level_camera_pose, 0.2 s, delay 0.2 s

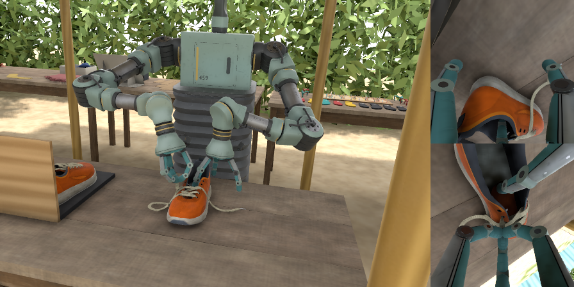R -91 454 973, 29 91 -30, 38 -40 -84, 0, tips 0 -7 134, 6 4 135, -6 5 134. L 25 491 1069, -7 100 -5, 91 4 -42, 142, tips 0 83 146, 71 -41 147, -71 -41 146. Base. Camera 535, 1 32 95, 100 -5 0
R477613493529591470538460416000t500500500i500500500m500500500 L506623517493600495591504458142t500500500i500500500m500500500 B500500500

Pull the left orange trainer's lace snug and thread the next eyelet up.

R478614494530590468536459417000t500508494i488493490m511493491 Lm499501501
